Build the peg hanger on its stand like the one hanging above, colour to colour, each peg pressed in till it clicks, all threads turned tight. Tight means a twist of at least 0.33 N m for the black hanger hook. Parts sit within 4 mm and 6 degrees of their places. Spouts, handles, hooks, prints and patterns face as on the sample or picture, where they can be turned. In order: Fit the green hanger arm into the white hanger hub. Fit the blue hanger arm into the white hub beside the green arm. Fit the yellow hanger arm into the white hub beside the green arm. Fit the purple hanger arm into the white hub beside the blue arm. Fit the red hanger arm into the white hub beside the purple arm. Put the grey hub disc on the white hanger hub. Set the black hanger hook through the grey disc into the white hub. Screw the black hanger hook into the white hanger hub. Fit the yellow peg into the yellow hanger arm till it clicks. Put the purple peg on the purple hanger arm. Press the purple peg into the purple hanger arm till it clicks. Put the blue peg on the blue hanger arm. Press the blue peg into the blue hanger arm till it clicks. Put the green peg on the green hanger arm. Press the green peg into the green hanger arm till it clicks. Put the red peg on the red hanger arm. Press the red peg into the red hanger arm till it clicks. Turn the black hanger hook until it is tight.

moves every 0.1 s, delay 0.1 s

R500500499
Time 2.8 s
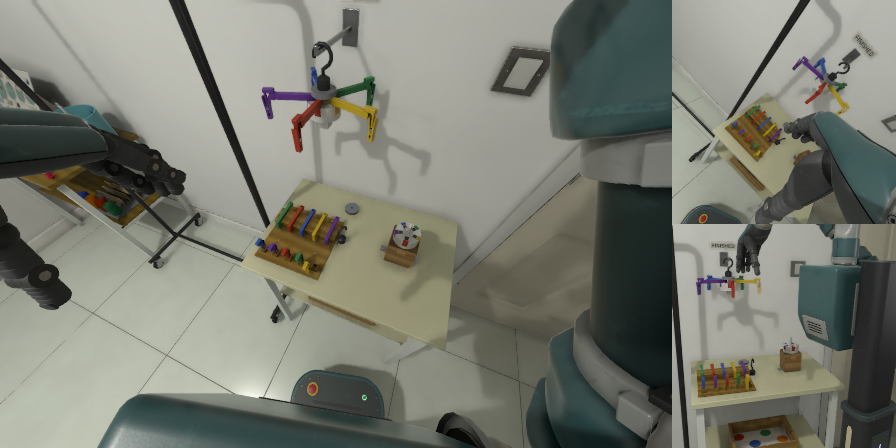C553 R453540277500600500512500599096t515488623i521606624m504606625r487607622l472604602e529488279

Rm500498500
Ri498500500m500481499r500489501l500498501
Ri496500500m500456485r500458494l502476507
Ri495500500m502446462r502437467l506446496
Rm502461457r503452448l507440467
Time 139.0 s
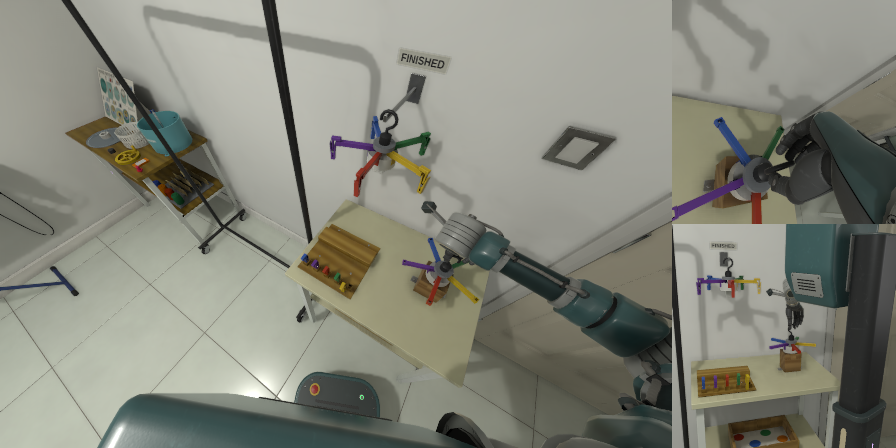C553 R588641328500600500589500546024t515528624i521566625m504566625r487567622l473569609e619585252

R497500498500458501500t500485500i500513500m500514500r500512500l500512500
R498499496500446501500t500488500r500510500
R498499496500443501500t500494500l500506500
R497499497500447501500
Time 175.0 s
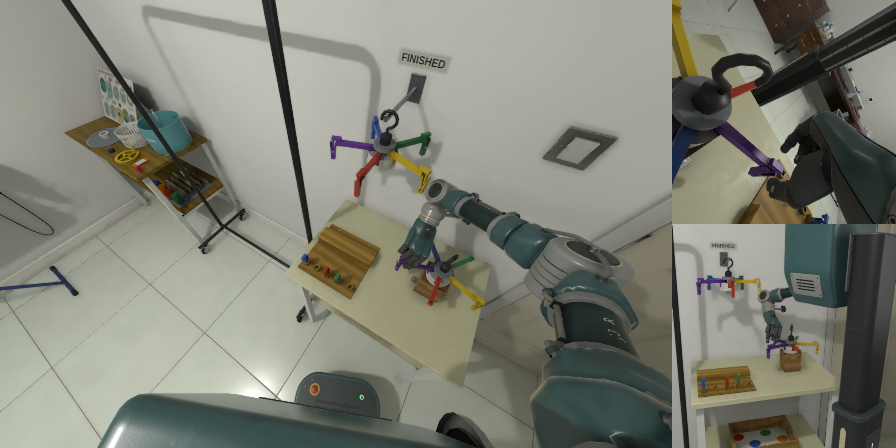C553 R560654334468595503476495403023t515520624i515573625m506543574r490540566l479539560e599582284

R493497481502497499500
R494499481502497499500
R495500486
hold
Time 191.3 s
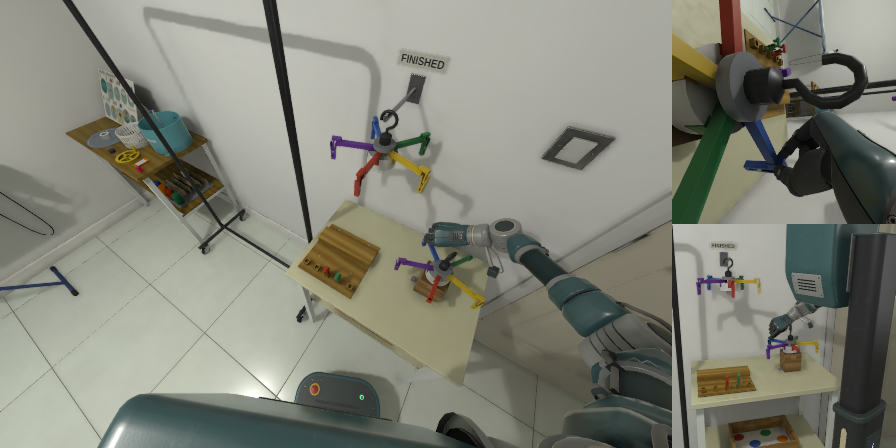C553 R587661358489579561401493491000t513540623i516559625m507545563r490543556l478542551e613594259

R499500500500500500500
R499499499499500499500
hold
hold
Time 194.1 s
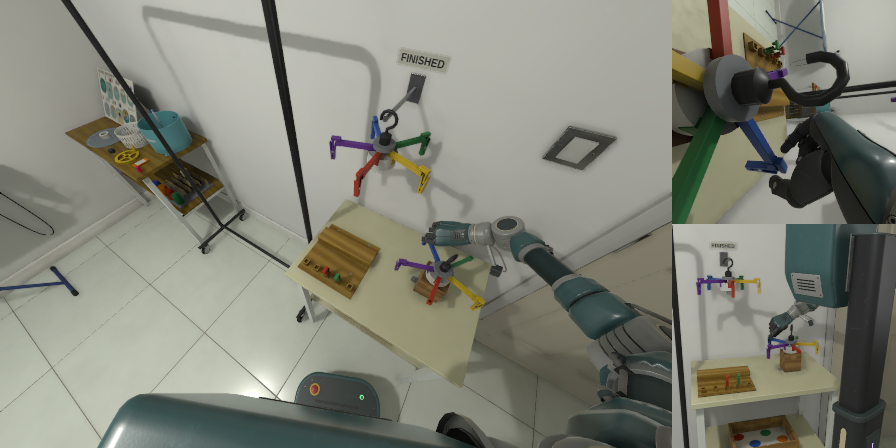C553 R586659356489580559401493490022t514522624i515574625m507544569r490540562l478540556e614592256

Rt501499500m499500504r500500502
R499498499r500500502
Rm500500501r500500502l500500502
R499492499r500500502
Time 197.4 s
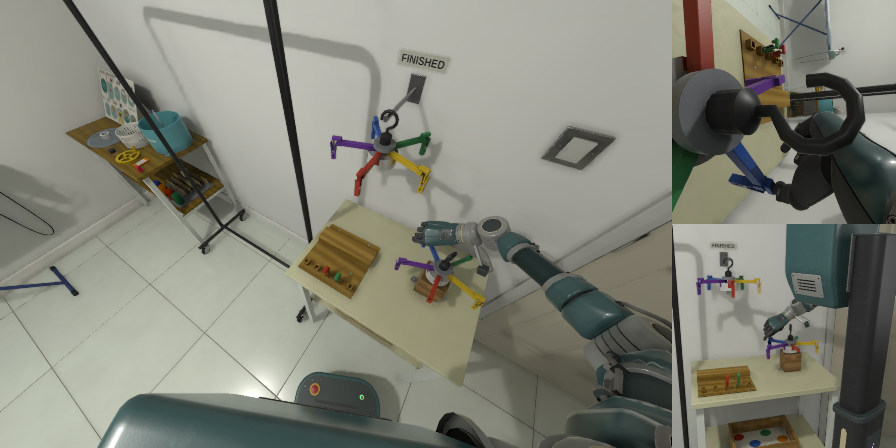C553 R579660357492579561400497492023t504521623i515573625m506543574r490540566l479539560e614593258

R498520496t526500501
R499522497t528501501
R499524497t530501501
R499526497t531502501
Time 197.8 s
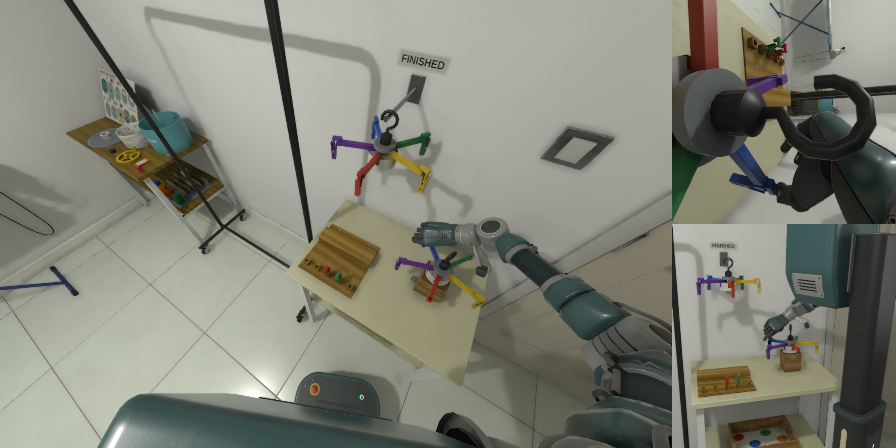C553 R579660358493578562400498492023t503520622i515573625m506543574r490540566l479539560e614593259

R500501503499500500500t532502501
hold
R500504502t532503500
hold
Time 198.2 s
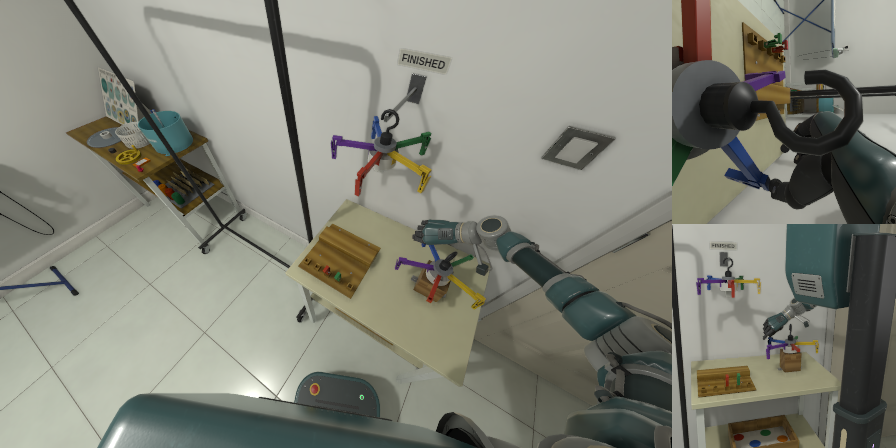C553 R580658359495577563400500492022t515522624i515573625m506543574r490540566l479539560e615592257

Rt522501499
hold
R498508495t521501499
R498498494
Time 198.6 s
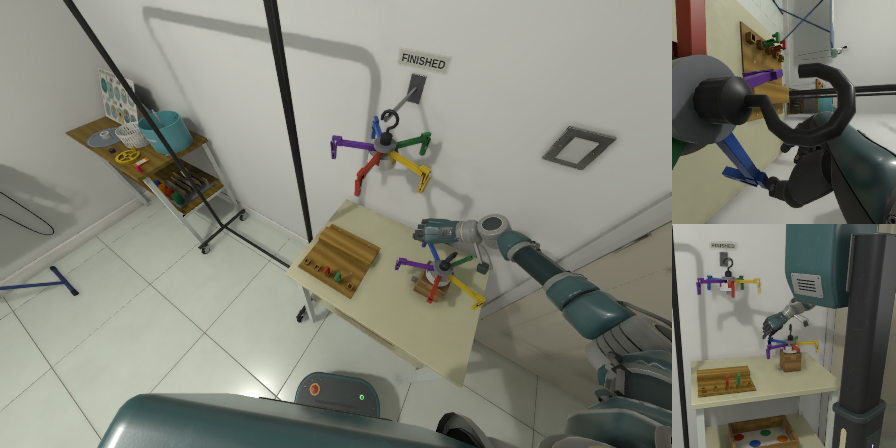C553 R580658359494577563400499492022t515522624i515573625m506543574r490540566l479539560e615592257

R499490493t520500499
R499491493t517501499
Rt510500500
Rt503500500
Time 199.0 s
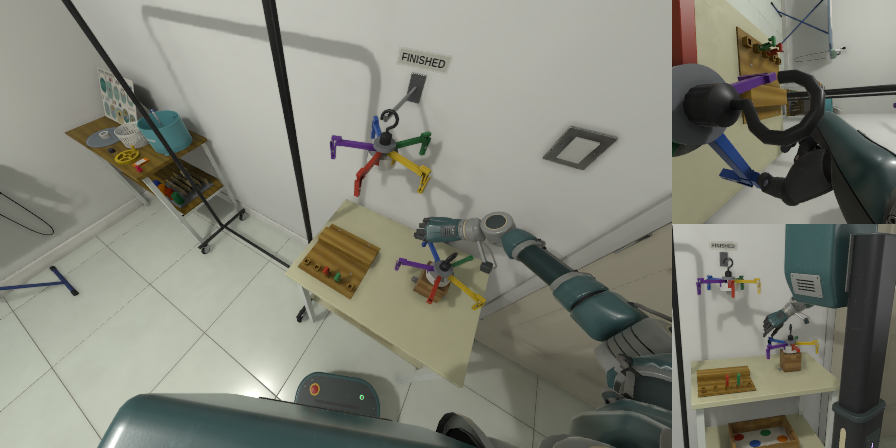C553 R579654357494578562400498492022t530521624i515573625m506543574r490540566l479539560e616590255

Rt498499500
Rt496499500
Rt494499501
R497498499t488504501i500496500
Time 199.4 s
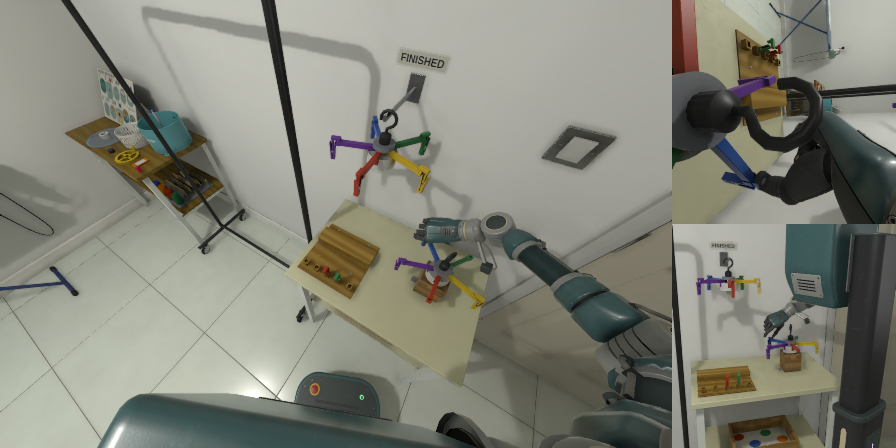C553 R579655357493579561400498492022t530521624i515573625m506543574r490540566l479539560e616590255

R491494497501501500500t487505500
R480493494500503500500t490506499i500496500e504495496
R464497488500506500500i500496500e505493495
R451503483500508500500t498503500i500496500e503496497
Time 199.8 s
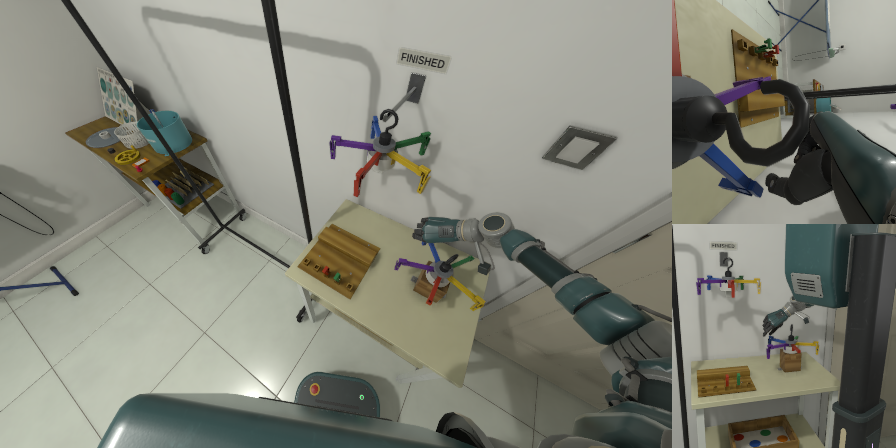C553 R574653355495579561400498495015t516526624i515569625m506543574r490540566l479539560e617588253

R445509481500510500500t500507499i501493499r500501499l500500499e501497501
R448511482499510501500t500499500i500499500r500501500l500501500e498498508
R454510485500509501500t500505499i500494499e496500510
R459509487500507501500t501514496i502486496m500500497r500500497l500500498e492513504
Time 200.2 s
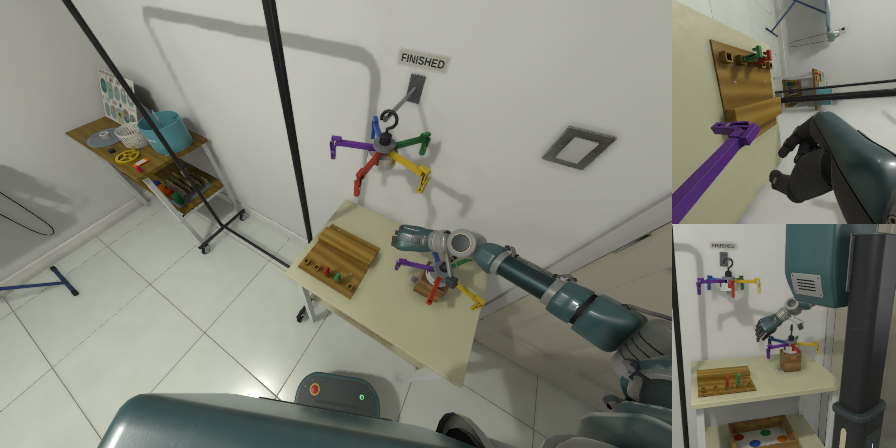C553 R554657348502579561400497508010t515529624i516565625m506543574r490541566l479539559e617587256

R459509486500507501500t499498501i499501501m500500501r500499500l500499500e484534493
R456511484499510501500t499493502r500500501e474553482
R452511483500512500500i498509502l500500501e466559478
R450511483500514500500e458558478
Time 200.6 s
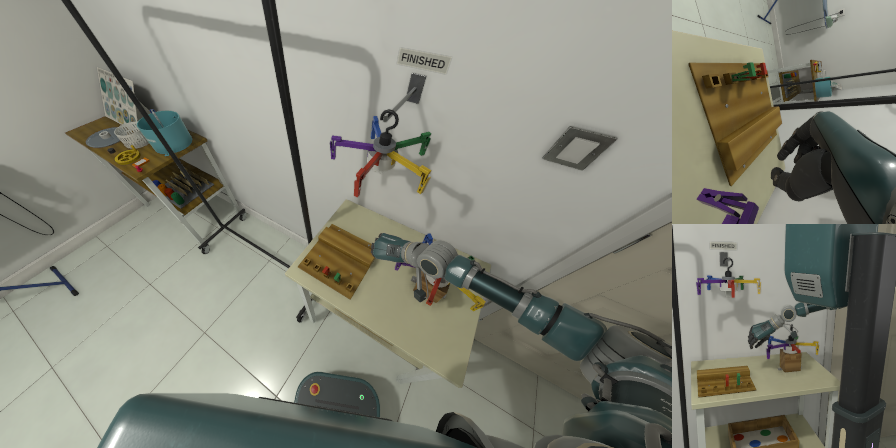C553 R537661343508580560402496519009t515530624i515564626m506543575r490540566l479539559e608605250

R448511482500515500500
R448511480500515500500
R449511478500515500500
R452512478501515500500
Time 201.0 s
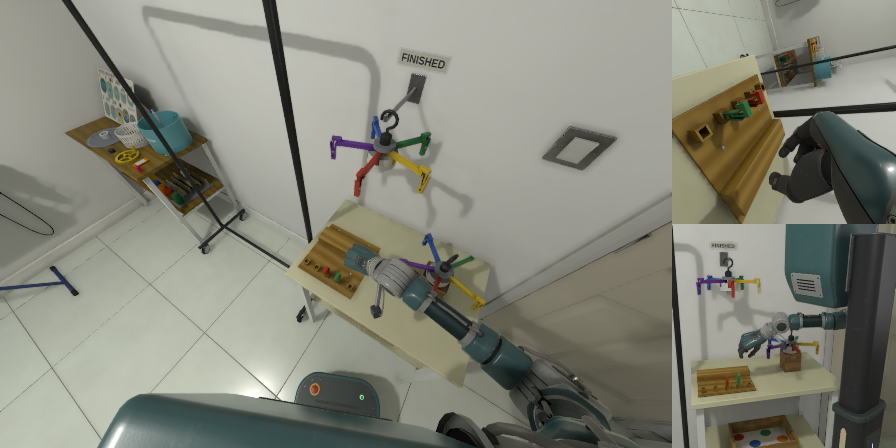C553 R518666335519581556408495538011t515528625i515565625m506543575r490540566l478539559e587626241

R458514480501513500500
R472515486501509500500
R486513492500505500500
R496509497
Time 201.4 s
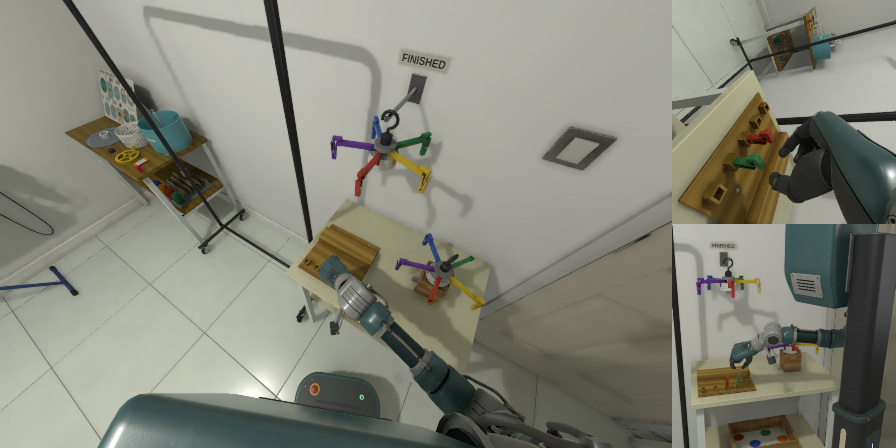C553 R505672329527581553415494553011t515528625i515565625m506543575r490540566l478539559e570634233

R498503499500501500500
hold
hold
R499501499
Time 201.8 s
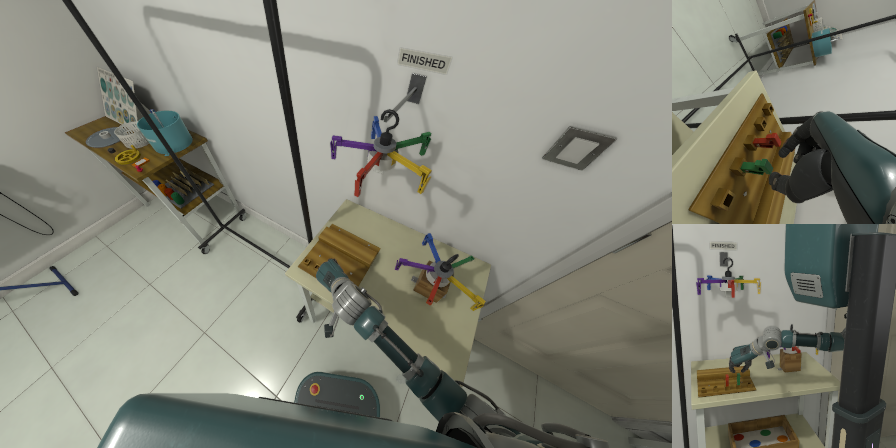C553 R504673328528581552416494554011t515528625i515565625m506543575r490540566l478539559e569635232

R500506498501500499500
R500511497
R500511498
R499508499t500505500i500497500
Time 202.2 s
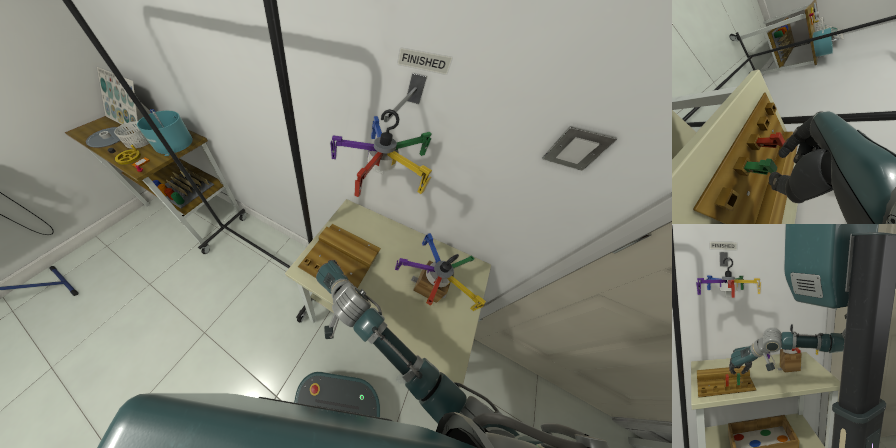C553 R504676327528580552416494554011t515528625i515565625m506543575r490540566l478539559e568635231

R499505500t500507500i500495500
R499503500t500507500i500495500
Rt501506500i501494500
Rt501506500i501494500
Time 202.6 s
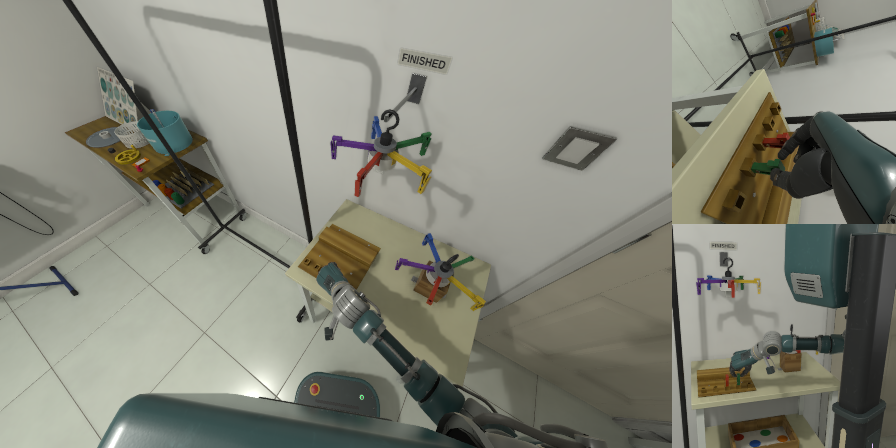C553 R504678328528580553416494554002t515535625i515560626m506543575r490540566l478539559e568635231

R499500499t500502499i500498499
Rt501506498i501494498m500500498r500500499
Rt501510496i502490496m500500497r500500497l501500497
Rt501512496i502489496m500500497
